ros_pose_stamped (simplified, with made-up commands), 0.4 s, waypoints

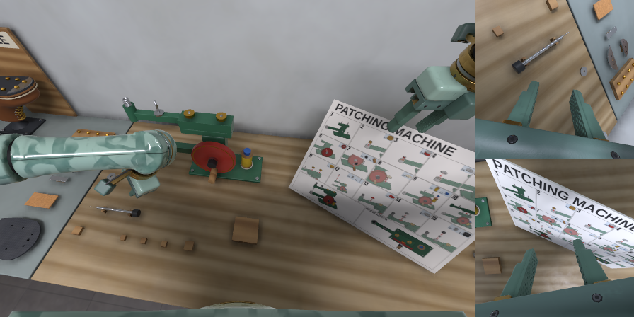R 428 -337 323, 20 1 -98, 0 -100 -1, 49. L 412 286 130, 13 58 -81, 74 48 46, 42. Base. Head 0 52. Camera 129 0 602, 61 0 -79, 0 -100 0
right_pose: {position: {x: 0.4285, y: -0.3366, z: 0.3234}, orientation: {x: -0.995, y: 0.002, z: -0.103, w: 0.006}}
right_gripper: {position: 0.0486}
left_pose: {position: {x: 0.4121, y: 0.2861, z: 0.1302}, orientation: {x: -0.407, y: -0.858, z: -0.304, w: 0.070}}
left_gripper: {position: 0.0418}
base: {forward: 0.0000, left: 0.0000, turn_left: 0.000}
head: {pan: 0.000, tilt: 0.909}

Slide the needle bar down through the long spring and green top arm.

right_pose: {position: {x: 0.4283, y: -0.3365, z: 0.3229}, orientation: {x: -0.995, y: 0.002, z: -0.103, w: 0.006}}
left_pose: {position: {x: 0.3874, y: 0.2910, z: 0.0903}, orientation: {x: -0.638, y: -0.676, z: -0.312, w: 0.198}}
head: {pan: 0.013, tilt: 0.909}
